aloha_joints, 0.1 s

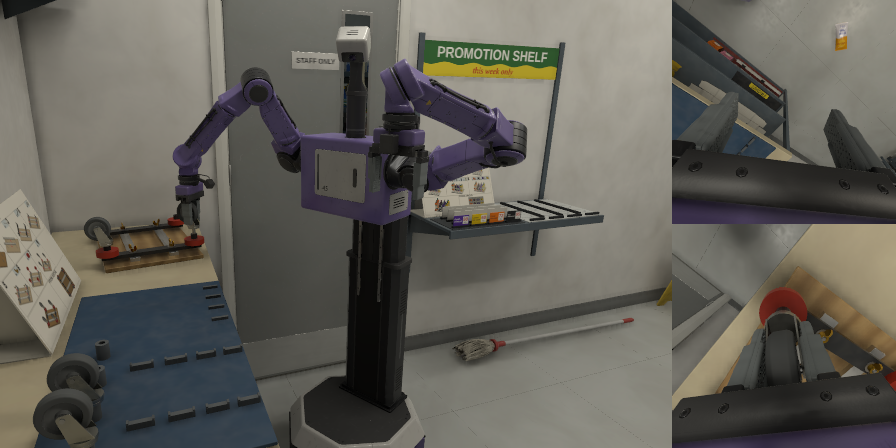R joints 145 -8 -42 122 56 -51 12, 364 -447 123, 0 0 -100, 92 40 0, 35. L joints 152 68 55 97 58 142 151, 437 391 357, 0 0 -100, 0 100 0, 94. Torso joints 778. Base. Camera 1254 885 550, -75 -60 -27, -63 78 2
[2.644, 1.190, 0.954, 1.700, 1.008, 2.485, 2.633, 1.00, 2.538, -0.132, -0.738, 2.128, 0.970, -0.888, 0.217, 0.37, 0.778, 0.000, 0.000, 0.000]

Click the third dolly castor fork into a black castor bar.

[2.646, 1.192, 0.953, 1.701, 1.006, 2.486, 2.631, 1.00, 2.540, -0.134, -0.736, 2.134, 0.971, -0.885, 0.215, 0.26, 0.778, 0.000, 0.000, 0.000]
